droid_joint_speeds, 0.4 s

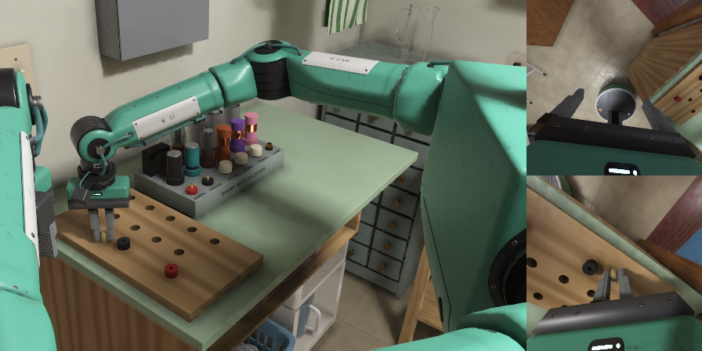R joints 85 33 -102 70 -89 74 -70, 710 -255 942, 0 0 -100, 96 29 0, 15. L joints 92 31 -80 91 -88 101 -120, 622 136 1165, 0 0 -100, 0 -100 0, 110. Torso joints 726. Base. Camera 310 555 1572, 9 -87 -49, -99 -14 6

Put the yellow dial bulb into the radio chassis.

[0.17, 0.09, 0.06, 0.14, 0.06, 0.19, 0.03, 0.91, 0.00, 0.00, 0.00, 0.00, 0.00, 0.00, 0.00, 0.00, 0.000, 0.000, 0.000, 0.000]
